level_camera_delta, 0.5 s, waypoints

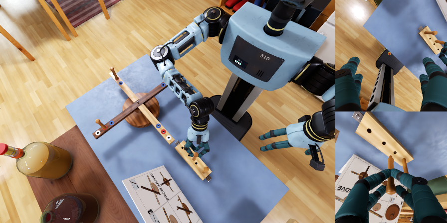R 80 757 169, -5 86 -50, 100 0 -9, 0, tips 19 -5 131, 19 5 132, -19 15 131, -19 -16 131. L 342 569 143, 0 100 0, -99 0 10, 112, tips 19 66 131, 19 -66 131, -19 -66 131, -19 66 131. Base. Camera 910, -5 90 43, 100 5 0

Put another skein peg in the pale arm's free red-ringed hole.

R417441577500500500500t500510495i500483491m500485494r500516494 L500500501500500500500 B500500500
